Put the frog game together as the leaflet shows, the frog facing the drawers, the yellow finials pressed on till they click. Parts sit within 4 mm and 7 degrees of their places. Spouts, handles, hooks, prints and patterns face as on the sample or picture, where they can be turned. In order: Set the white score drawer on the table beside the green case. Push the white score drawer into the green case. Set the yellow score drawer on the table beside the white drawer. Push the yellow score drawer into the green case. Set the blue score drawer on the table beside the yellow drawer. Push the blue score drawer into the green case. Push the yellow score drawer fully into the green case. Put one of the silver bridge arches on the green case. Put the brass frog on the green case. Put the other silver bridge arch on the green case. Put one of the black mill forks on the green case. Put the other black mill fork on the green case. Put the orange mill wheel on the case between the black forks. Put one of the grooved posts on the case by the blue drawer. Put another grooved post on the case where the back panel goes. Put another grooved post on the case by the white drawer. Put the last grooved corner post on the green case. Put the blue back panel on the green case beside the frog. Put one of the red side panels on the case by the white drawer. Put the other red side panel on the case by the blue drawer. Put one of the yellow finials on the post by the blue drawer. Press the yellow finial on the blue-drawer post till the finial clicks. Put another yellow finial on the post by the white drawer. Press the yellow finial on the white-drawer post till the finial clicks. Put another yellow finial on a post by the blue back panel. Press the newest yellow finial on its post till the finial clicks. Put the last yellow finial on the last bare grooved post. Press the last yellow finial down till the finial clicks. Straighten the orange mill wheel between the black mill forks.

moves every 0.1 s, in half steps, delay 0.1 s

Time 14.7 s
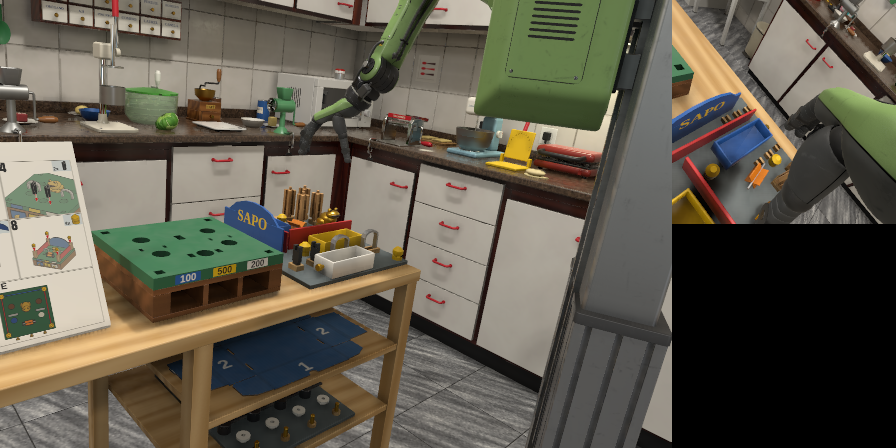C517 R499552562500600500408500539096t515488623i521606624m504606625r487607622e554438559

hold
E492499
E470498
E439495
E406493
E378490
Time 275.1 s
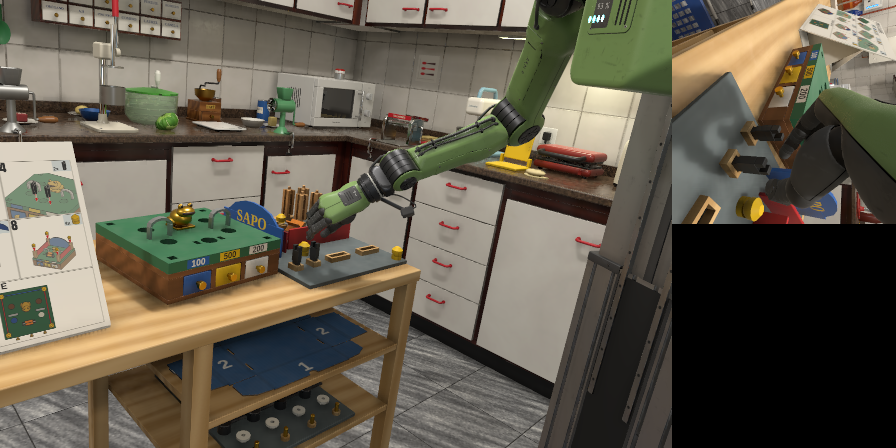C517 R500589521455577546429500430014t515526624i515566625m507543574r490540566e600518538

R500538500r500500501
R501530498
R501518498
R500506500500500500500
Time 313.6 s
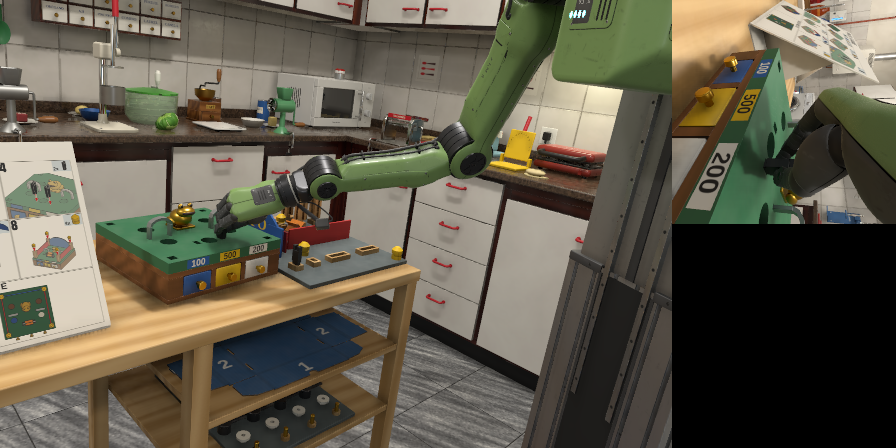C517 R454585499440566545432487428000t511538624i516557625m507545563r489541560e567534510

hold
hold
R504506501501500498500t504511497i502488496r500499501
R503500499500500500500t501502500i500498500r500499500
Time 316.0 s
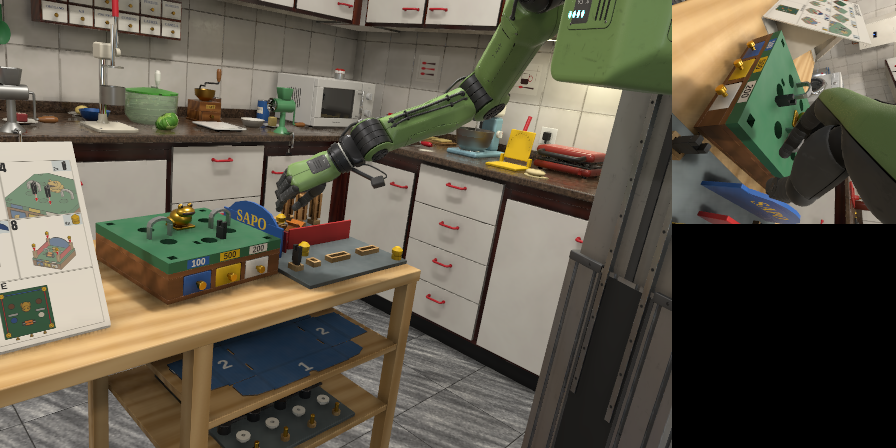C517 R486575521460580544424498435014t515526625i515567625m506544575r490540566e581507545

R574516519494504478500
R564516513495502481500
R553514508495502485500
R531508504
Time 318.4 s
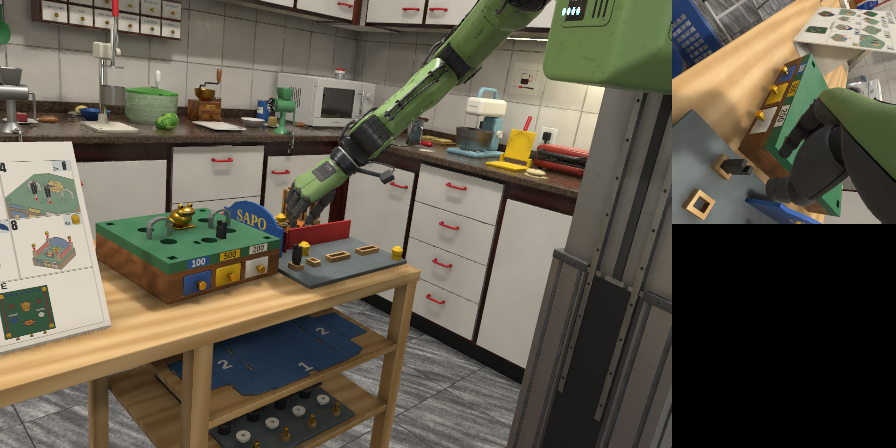C517 R491580512472589537429507430014t515526625i515567625m506544575r490540566e565490550

R500534500497498505500
R502538501497500505500
R502534501499500506500
R501522498
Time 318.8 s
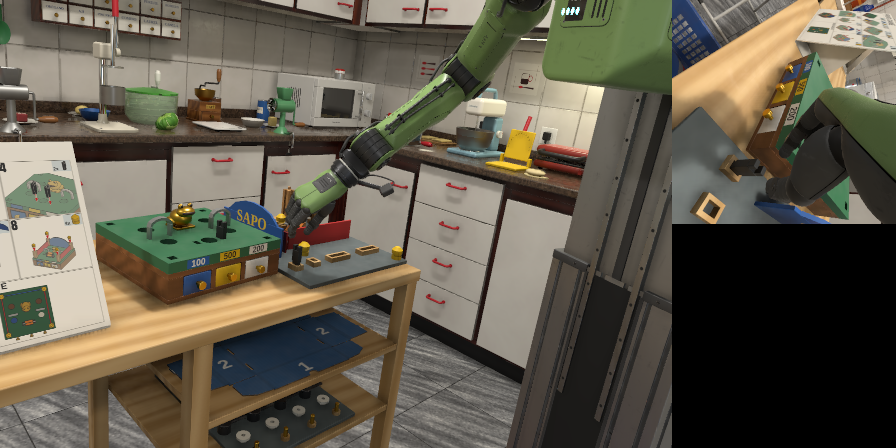C517 R491586513469588535429503430014t515526625i515567625m506544575r490540566e571498546

hold
hold
hold
R501518503499500502500
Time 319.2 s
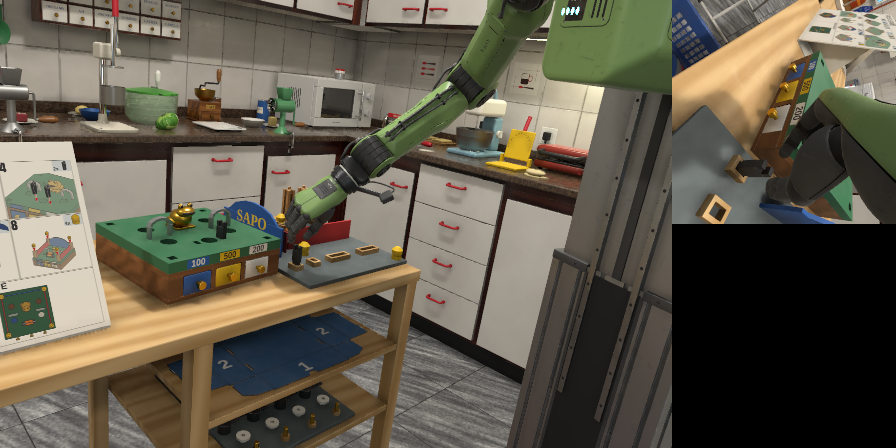C517 R491588512468588536429503429014t515526625i515567625m506544575r490540566e574502544

R501538503500500504500
R500542500500500504500
R499532497500502504500
R501518498
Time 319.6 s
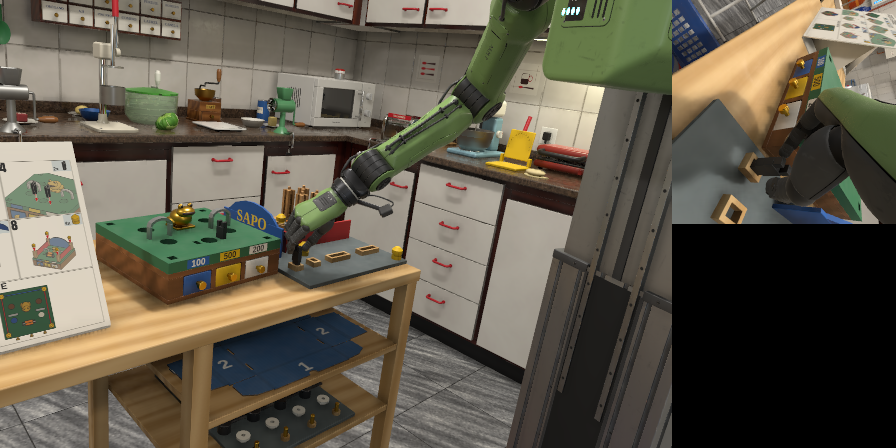C517 R491595513465587535429500430014t515526625i515567625m506544575r490540566e577508539

R500506500
hold
hold
Rt500505500i500496500
Rt500506500i500495500
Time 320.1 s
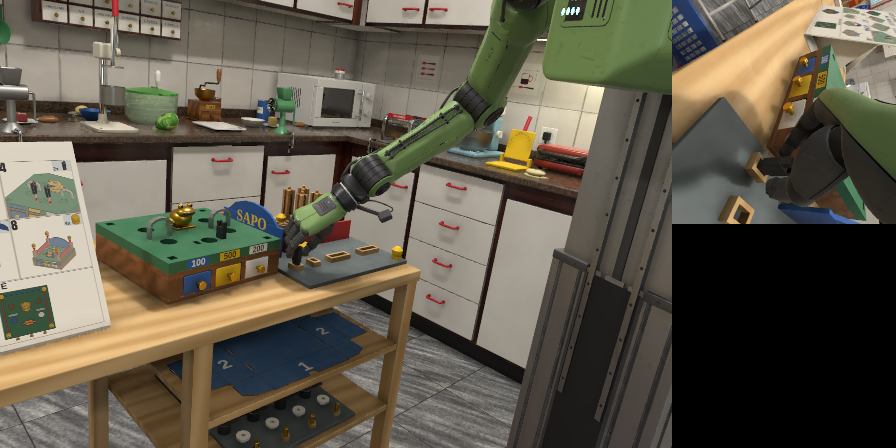C517 R491597513465587535429500430014t515527625i515567625m506544575r490540566e578511537

Rt500506500i500495500
Rt500505500i501494500
Rt500505500i501494500
Rt500505500i501494500
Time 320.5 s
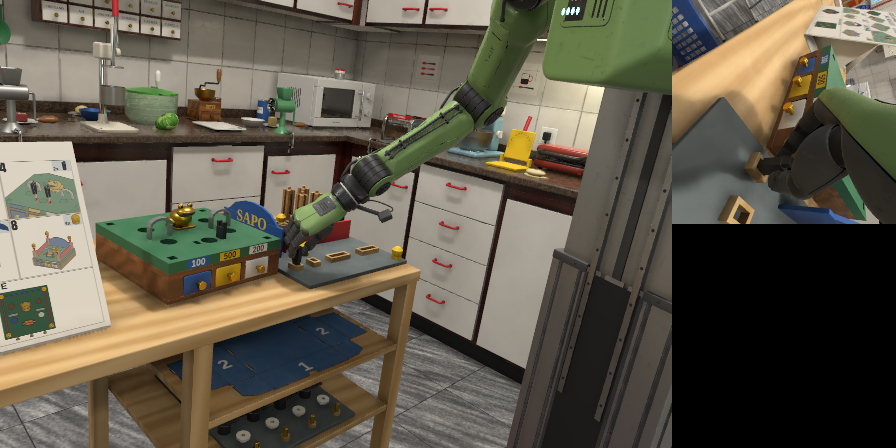C517 R491597513465587536429500430003t515534625i516560626m506544575r490540566e578511538

Rt500505500i500494500
Rt500504499i500496499
Rt501511496i502489496m500500497r500500498
Rt502519492i503482492r500500497
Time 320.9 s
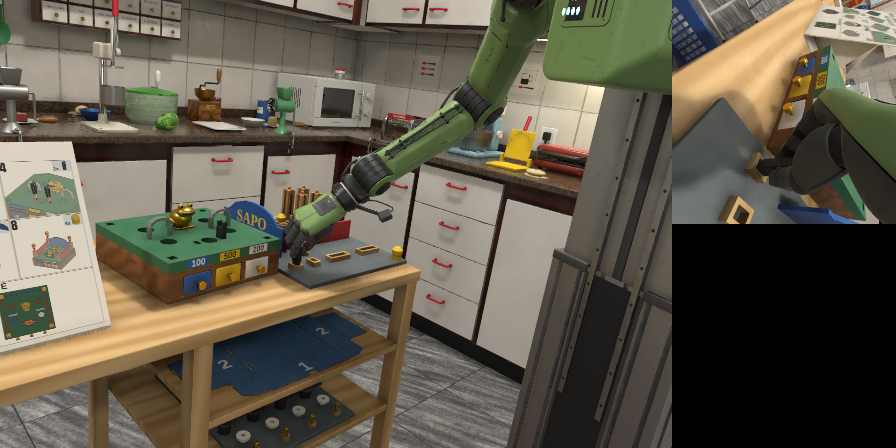C517 R491597512465587536429500430000t515536625i516557626m506544575r490540566e578511538

Rt502520491i503480491m500500497r500500497
Rt502521492i504479491m500500497r500500497
Rm500500497r500500497
Rm500500497r500500497
Rm500500497r500500497
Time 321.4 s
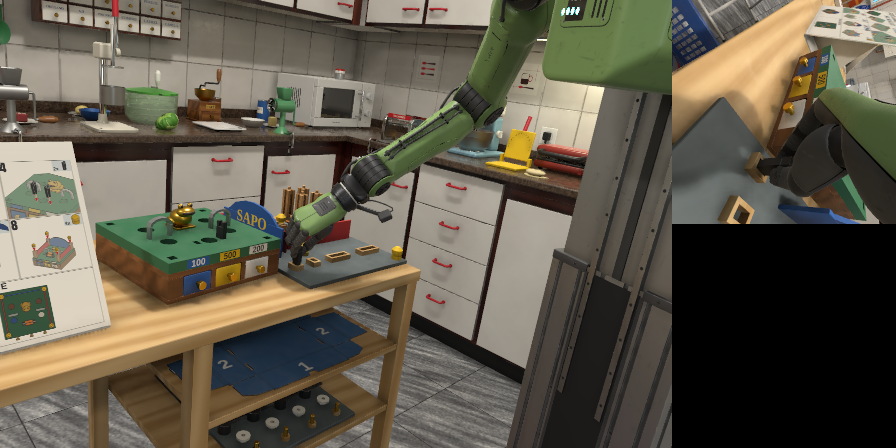C517 R491597513465587535429500430000t515537624i516556625m506544570r490540561e578511537

Rr500498501
Rm500500498
hold
Rr500498502
hold
Rr500498502
hold
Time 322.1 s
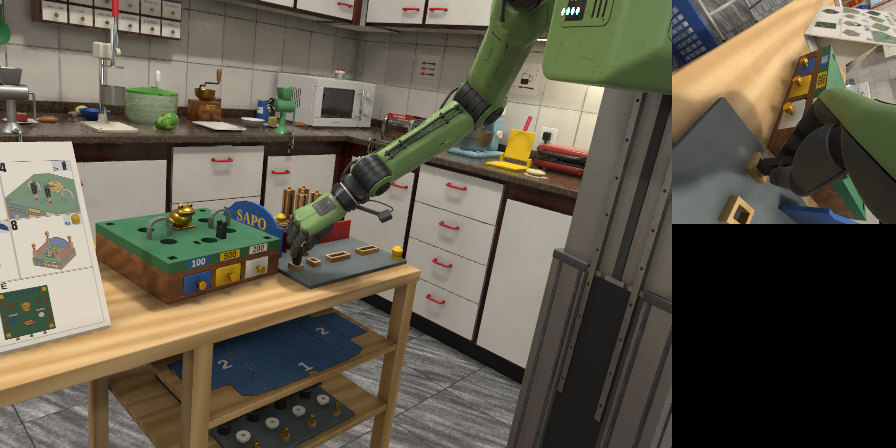C517 R491597513465587535429500430000t515537624i516556626m506544566r490536563e578511537

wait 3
R500482500501498498500
R500464500499498497500
R498452504500500496500
R494446508502502492500
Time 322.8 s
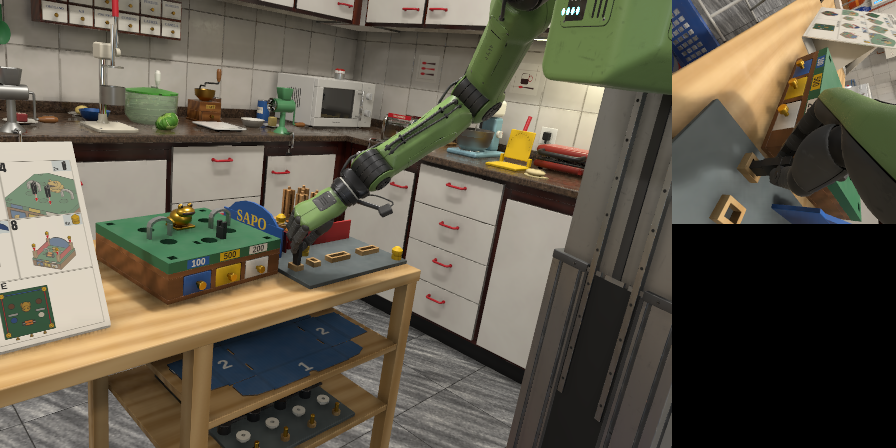C517 R491593513466587535429501429000t515537624i516556626m506544566r490536564e576507541

R480440521504508493500
R469438533508514493500
R463438532511516497500
R462440525510516498500
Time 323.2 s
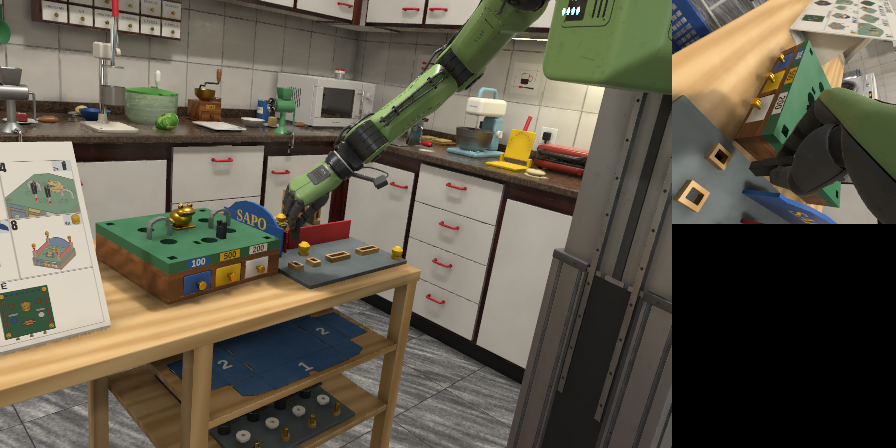C517 R488581517473588540425507434000t515537624i516556626m506544566r490536564e565491549

R464444517509514500500
R468448510508512502500
R471456503507512504500
R478464500504508505500
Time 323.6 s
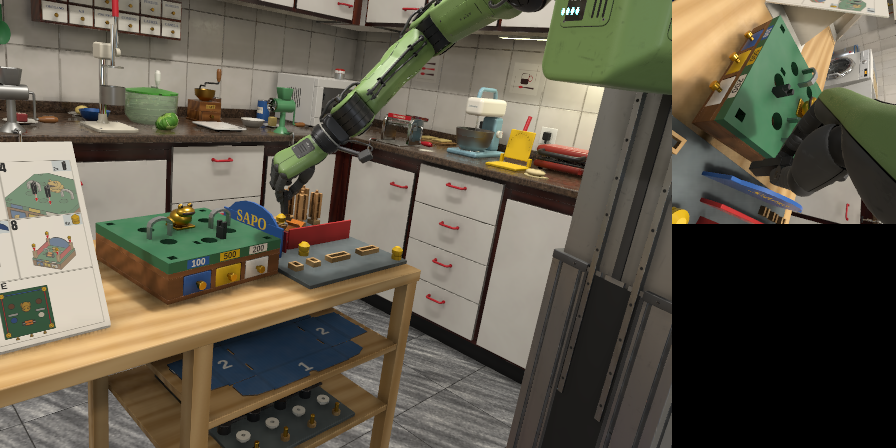C517 R480569522477585548419511442000t515537624i516556626m506544566r490536564e549475551

R488480498504504502500e473474495
R496492500e486486497
hold
R500500500500500500500
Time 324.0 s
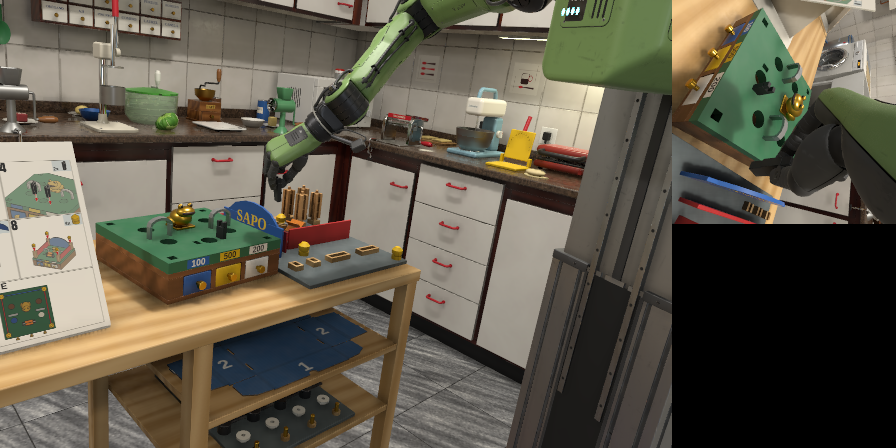C517 R477564522478583551417511446000t515537624i516556626m506544566r490536564e543469550

hold
B501500501
B508500511
B522501528
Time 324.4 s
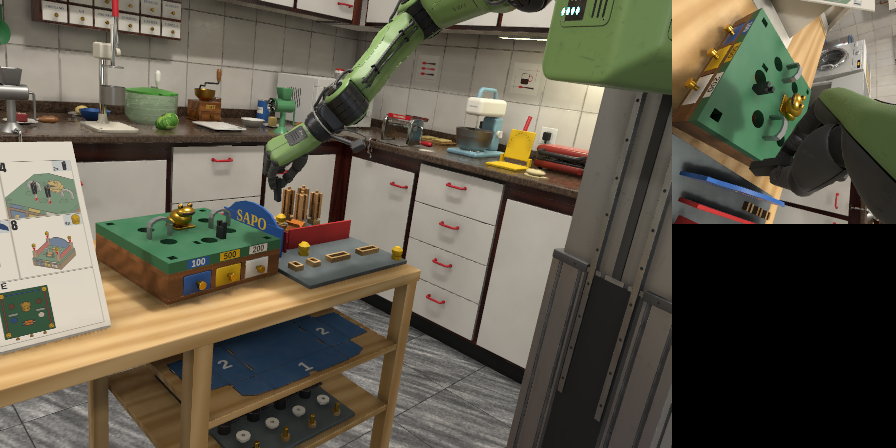C517 R476564522478583551417511446000t515537624i516556626m506544566r490536564e543469550

B535501546
R489502491 B541502555
B540502554
B532502543
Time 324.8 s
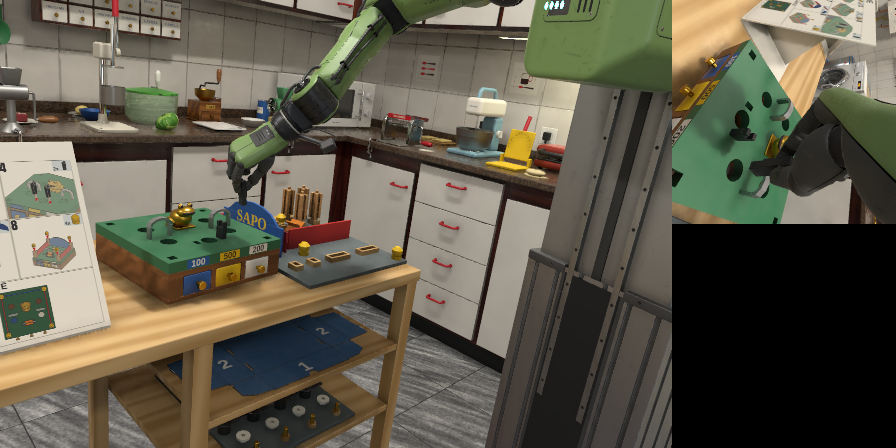C517 R456564502472583548423510437000t515537624i516556626m506544566r490536564e520469537

B517501523
hold
R511496509
hold
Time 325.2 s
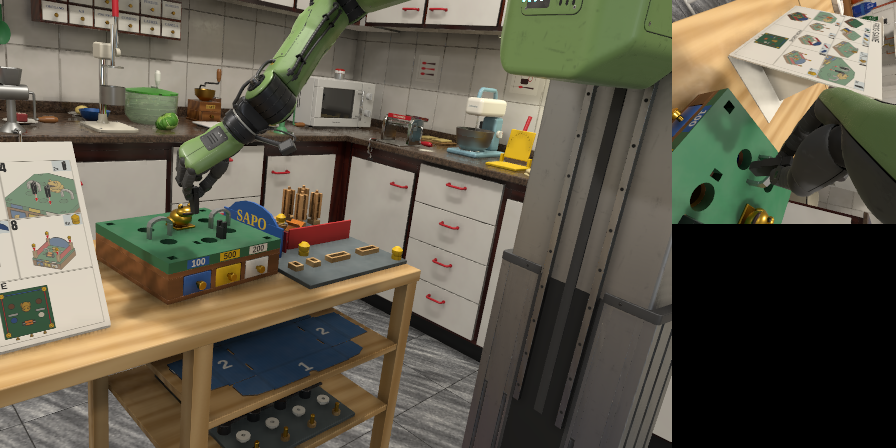C517 R443564484469583546429511431000t515537624i516556626m506544566r490536564e503468526

R496502499
hold
hold
hold
